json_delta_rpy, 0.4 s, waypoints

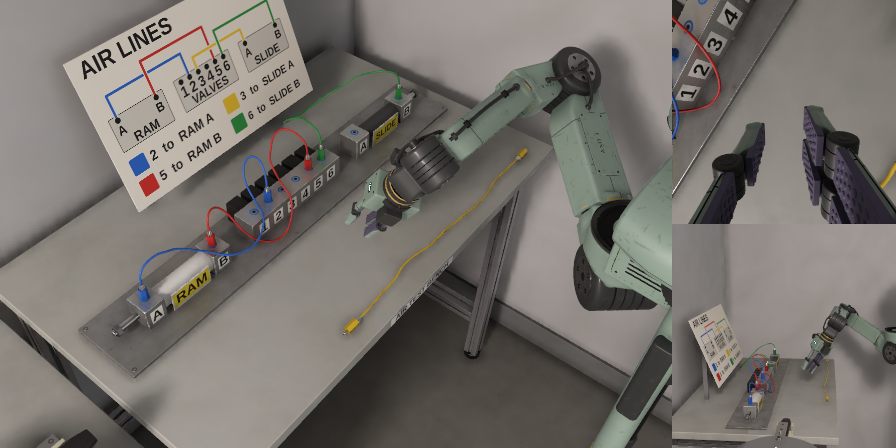R 635 150 927, 52 1 -85, -67 -61 -42, 28. Base. Camera 43 858 1879, 47 -51 -72, -73 -68 0

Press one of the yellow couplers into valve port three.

{"arm": {"position": {"x": -56.0, "y": 59.5, "z": -22.2}, "rotation": {"roll": 2.0, "pitch": 18.0, "yaw": -18.4}}, "base": {"forward": 0.0, "left": -0.1, "turn_left": 0.0}}
